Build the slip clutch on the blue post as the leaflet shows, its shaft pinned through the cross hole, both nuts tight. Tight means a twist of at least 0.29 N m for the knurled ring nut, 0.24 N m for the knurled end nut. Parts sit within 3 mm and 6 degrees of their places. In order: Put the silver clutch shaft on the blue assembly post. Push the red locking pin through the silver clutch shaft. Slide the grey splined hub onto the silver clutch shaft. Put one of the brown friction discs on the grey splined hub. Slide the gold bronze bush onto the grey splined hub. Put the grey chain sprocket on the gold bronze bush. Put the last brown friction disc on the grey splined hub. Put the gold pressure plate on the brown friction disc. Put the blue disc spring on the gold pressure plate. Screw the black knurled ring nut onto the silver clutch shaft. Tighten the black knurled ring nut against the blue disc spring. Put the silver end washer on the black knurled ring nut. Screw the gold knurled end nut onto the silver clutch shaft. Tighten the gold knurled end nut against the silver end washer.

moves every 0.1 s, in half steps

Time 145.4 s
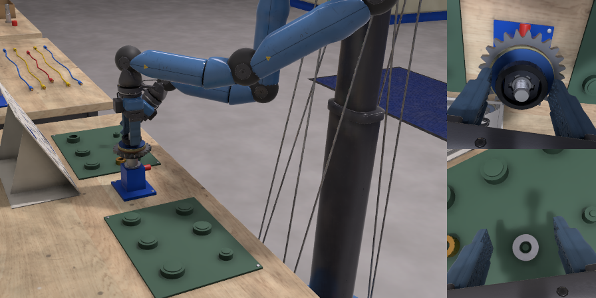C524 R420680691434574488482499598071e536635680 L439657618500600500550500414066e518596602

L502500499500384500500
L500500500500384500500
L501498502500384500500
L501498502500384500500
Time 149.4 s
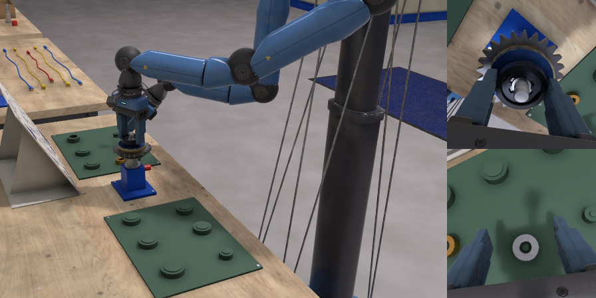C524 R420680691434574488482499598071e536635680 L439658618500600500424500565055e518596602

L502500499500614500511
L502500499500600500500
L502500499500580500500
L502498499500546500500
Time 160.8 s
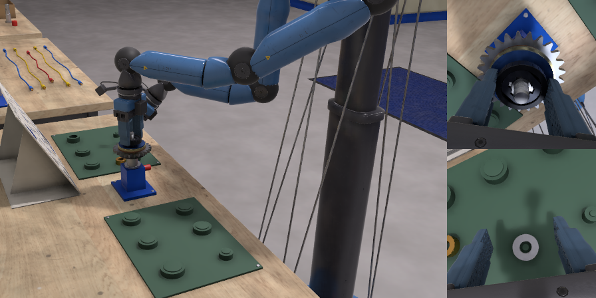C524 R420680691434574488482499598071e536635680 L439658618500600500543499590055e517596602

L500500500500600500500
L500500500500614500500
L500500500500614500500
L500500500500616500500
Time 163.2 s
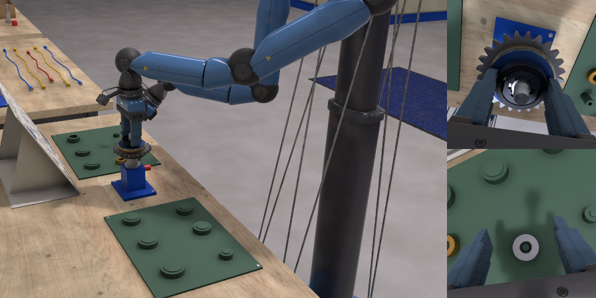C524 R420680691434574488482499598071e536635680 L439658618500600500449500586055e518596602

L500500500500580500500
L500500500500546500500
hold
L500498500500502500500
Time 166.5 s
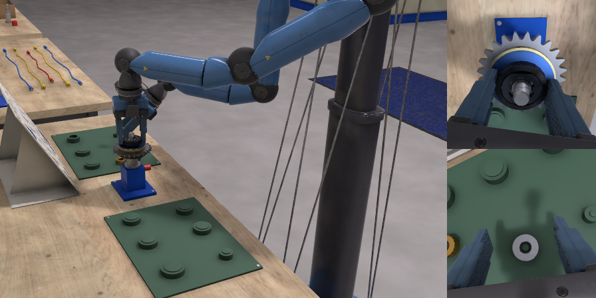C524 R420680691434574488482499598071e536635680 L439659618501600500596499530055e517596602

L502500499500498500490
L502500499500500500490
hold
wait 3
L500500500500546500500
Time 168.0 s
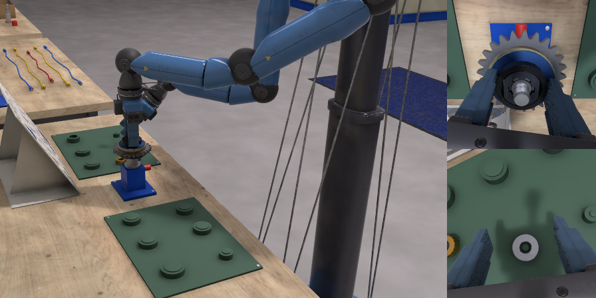C524 R420680691434574488482499598071e536635680 L439659618500600499530499405055e518596602

L500498500500606500500
L500498500502606499500
L500498500502608499500
L502498499500606500500
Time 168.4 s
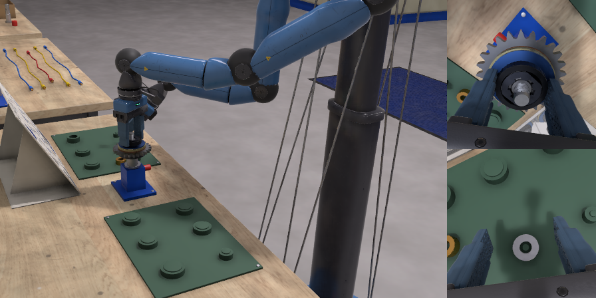C524 R420680691434574488482499598071e536635680 L439659618500600500442500419055e518597602

L503498501500602500500
L501498502500584500500
L500498500500562500500
L502498499500554500500
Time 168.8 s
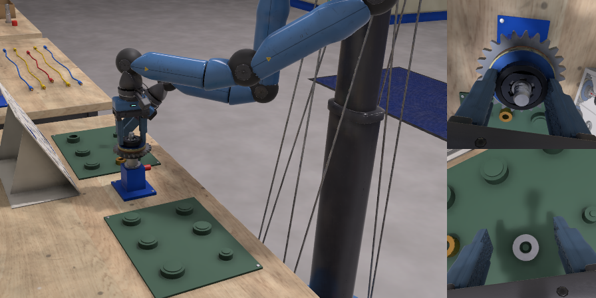C524 R420680691434574488482499598071e536635680 L439659618499600500406499465055e518597602

L502498499499552498500
L500498500499550498500
L501498502500552500500
L503498501500552500500
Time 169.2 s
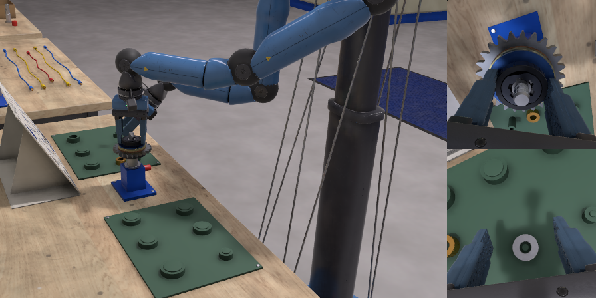C524 R420680691434574488482499598071e536635680 L439659618499600500400499504055e518597602

L502496499500550500500
L502496499500538500500
L500496500499526498500
L502498499500498500500
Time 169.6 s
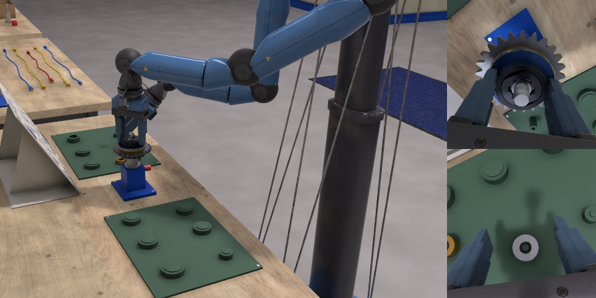C524 R420680691434575488482499598071e536635680 L439659618500600500404500526055e518597602

hold
hold
hold
hold
R502516499500500500485 L503498501500500500521
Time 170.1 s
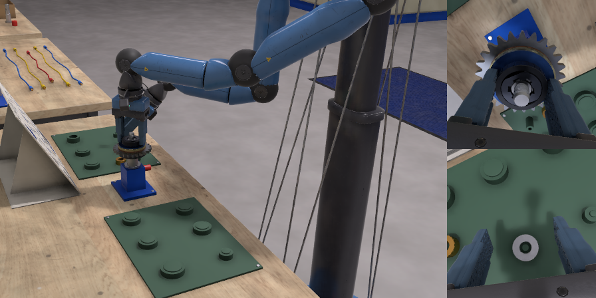C524 R420680691434574488482499598071e536635680 L439659618499600500402499522055e518597601

R502532499
R501534497
R502528499 L500494500
R502526499 L500478500
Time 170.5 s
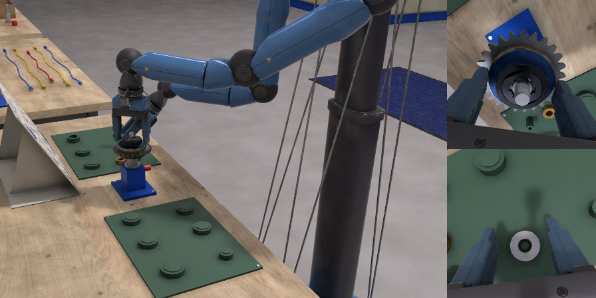C524 R420686691434574488482500598056e536635680 L440659618499600500402499522075e518597602

R500522500 L502458499
R500512500 L500452500
R500504500 L500458500
L500476500
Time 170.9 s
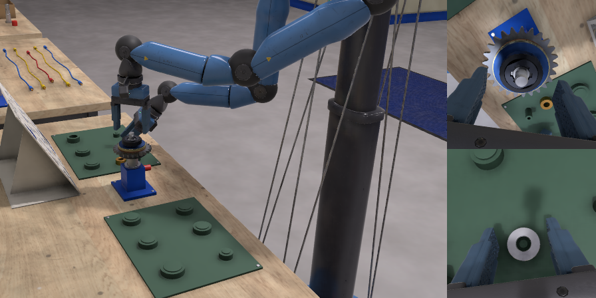C524 R420690691434575488482499598056e536635681 L439649618499600500402499522076e518597602

hold
hold
R502500499500500500460
R502500499498500501460
R500500500498500501460
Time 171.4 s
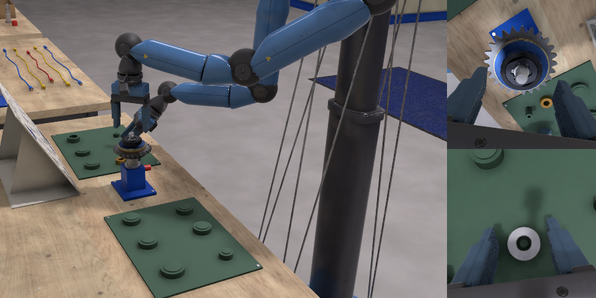C524 R420690691434574488482500598056e536635680 L439648618499600500402499522076e518597602

R501500502500500500460
R501498502500500500464
hold
hold
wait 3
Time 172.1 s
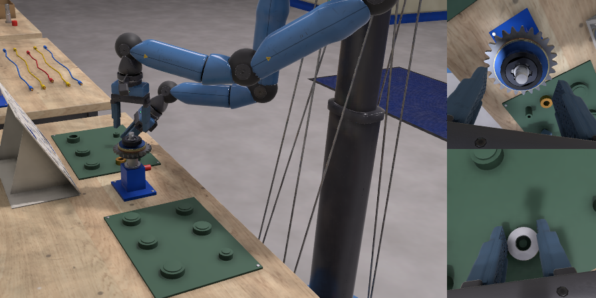C524 R420690691434574488482500598035e536635680 L439648618499600500402499522076e518597602

L509500494503474503518
R500496500 L515500488505446507500
R501472497 L520502481509424507500
R503446490 L523504478513410510500
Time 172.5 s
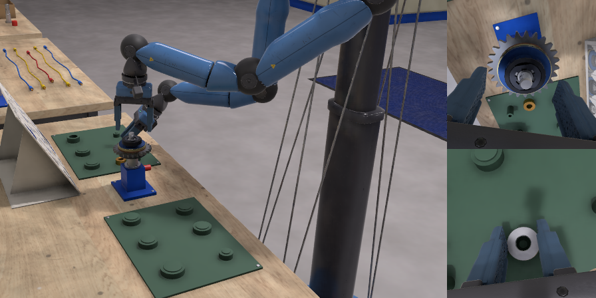C524 R420688691434574488482500598035e536635680 L442649616495600503401495485085e523604599

R510436461502492499500 L525506477514404509500
R516436433500482500500 L525504477517404506500
R519440417500478500500 L525504477521404504500
R520444410499476498500 L525504477523402504500
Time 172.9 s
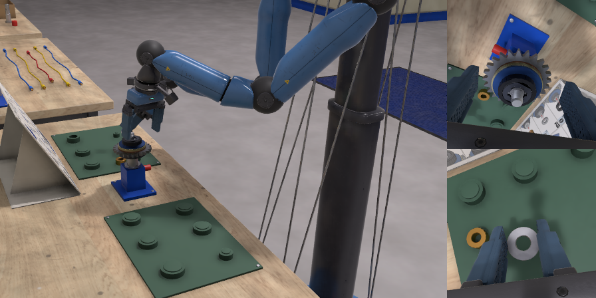C524 R423674678436574482472499596035e540635680 L448650610484598509438497422094e533614595

R519446408497476499500 L525504477527402502500
R519446408498476501500 L525504477529404502500
R519444408498474501500 L525504475530406501500
R521444406498474501500 L525504477532406500500
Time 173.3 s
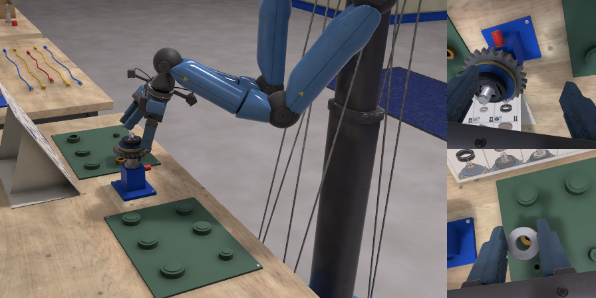C524 R428662658440574470455500589035e541635680 L453651605474595514507517402094e544622591

R521446406500474500500 L525504477534406499500
R521446408500474500500 L525504477536408499500
R521448408497474499500 L523504476540408497500
R522452405497474499500 L523504476542410496500
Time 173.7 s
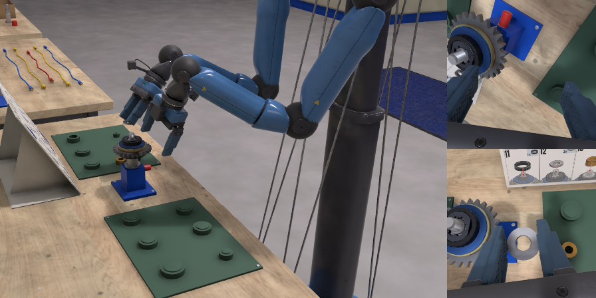C524 R433650638447574459439500579035e536635680 L459651600463591518568540439094e555628588

R524468402500476500500 L525504477543410496500
R521486408500478500500 L525502477547412494500
R516504431498482501500 L525502475550414495500
R510514455498488501500 L525502475550414495500
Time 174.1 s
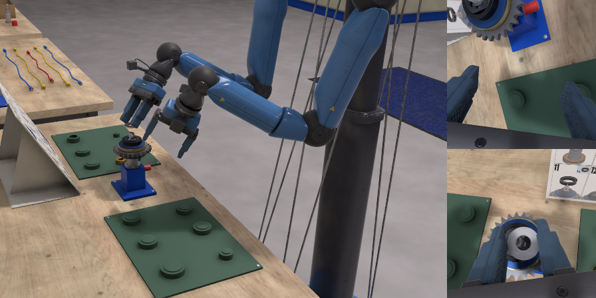C524 R437646619454574451427500568035e531635677 L464652594453586521588546511094e566632586

R504512479 L525502477553414494500
L525502477555416493500
R501500502 L523502478554422496500
L522502478552430495500
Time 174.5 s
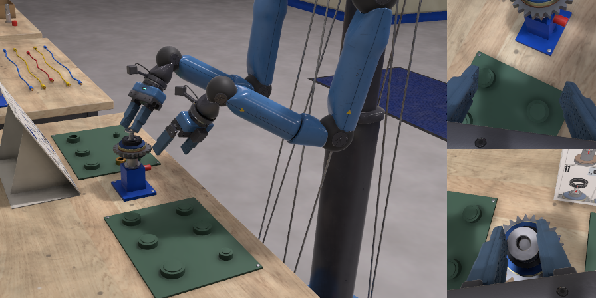C524 R438648616455574450425500566035e531635677 L470653589442579522561523576094e578634585

L519502482543442496500
L512502487533458497500
R500500500 L506502493519478499500
hold
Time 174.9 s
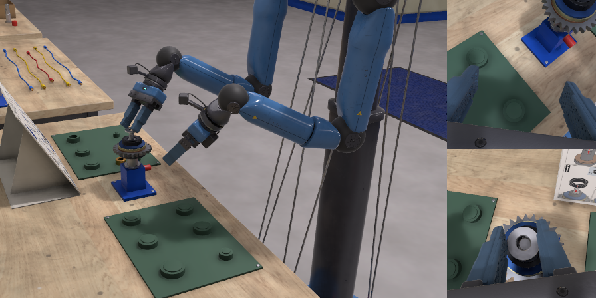C524 R438648616455574450425500566035e531635677 L473653586437575522533500594094e584635586

hold
hold
hold
R500504500
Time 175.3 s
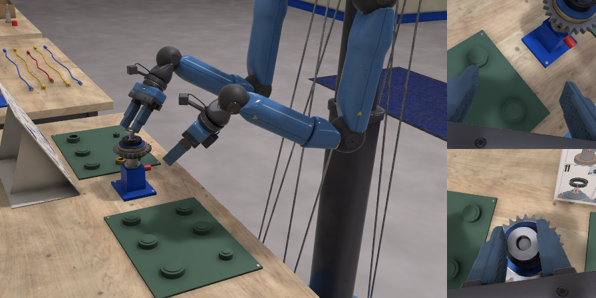C524 R438648616455574450425500566035e531635677 L473653586437575522532500595094e584635586

R501508502499500498500
R501512502
R501516502
R500518500
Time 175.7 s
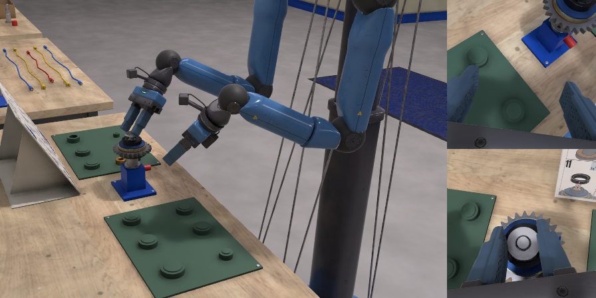C524 R438652616456574450425501566035e531635678 L473653586437575522532500595094e584635586

R500516500
R500510500
R500504500500500500521
hold
hold
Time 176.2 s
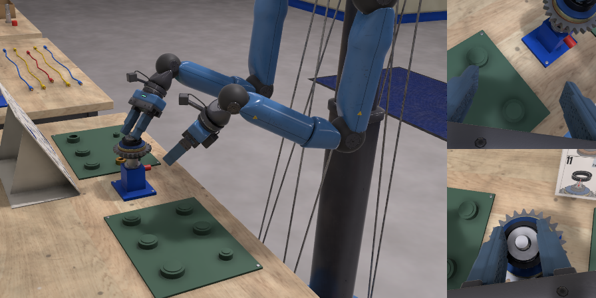C524 R438654616456574450425501566035e532635678 L473653586437575522532500595094e584635586

hold
hold
hold
hold
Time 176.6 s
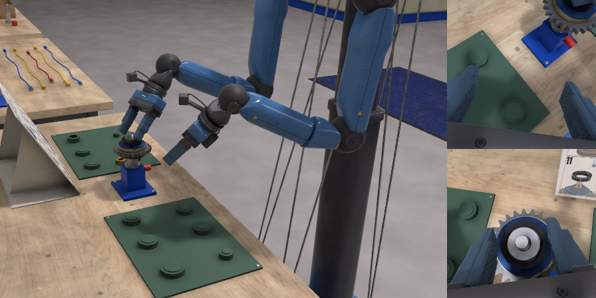C524 R438654616456574450425501566056e532635678 L473653586437575522532500595094e584635586

R500500500
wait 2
R516480517
R526464537
R508466564500508500500 L503498501
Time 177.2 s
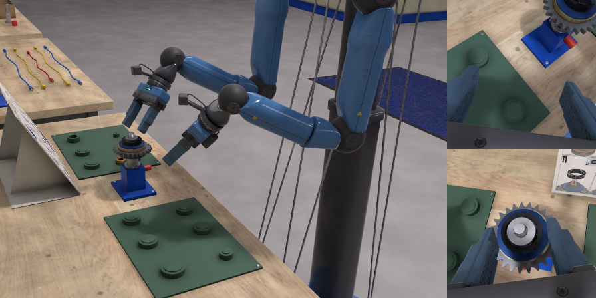C524 R440649622456574450426501567056e535635679 L473653586437575522532500595094e584635586

R482474585500518500500
R460486594500526500500
R445502595502530499512
R442528588502528499500
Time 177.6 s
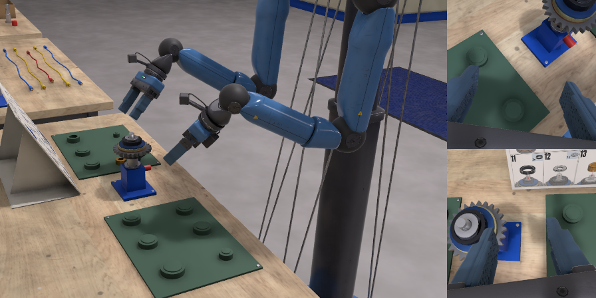C524 R431647642447574459440501580056e535635680 L473653586437575522532500595094e585635586

R449554576500526500500
R464578560500520500500
R475592545502514499500
R481598533503510501500
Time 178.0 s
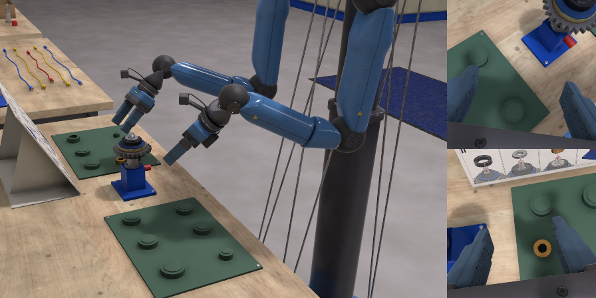C524 R423665654442575467451501587068e535635680 L473653586437575522532500595094e585635586

R485596527501508502500
R488580520500508500500
R491558514
R497530508
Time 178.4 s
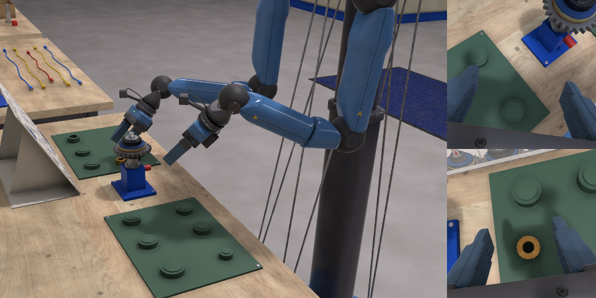C524 R421680658441575469455501589068e535635680 L473653586437575522532500595094e585635586

R501510504
hold
hold
R500518500502502499484
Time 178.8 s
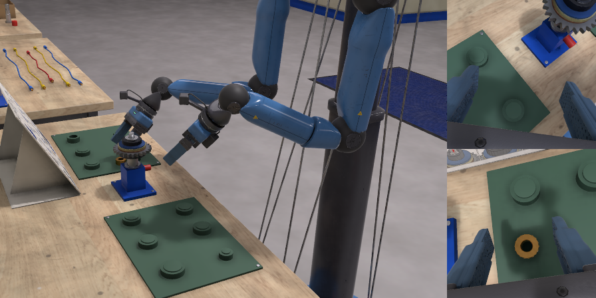C524 R421681658441575470455501589068e536635680 L473653586437575522532500595094e585635586

R500536500
R498540501501502502500
R498536501
R502530499
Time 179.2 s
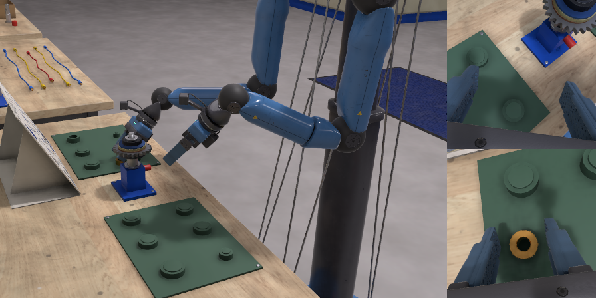C524 R421690658440574471456500590052e535635680 L473653586437575522532500595094e585635586

R502524499
R500516500
hold
hold
hold
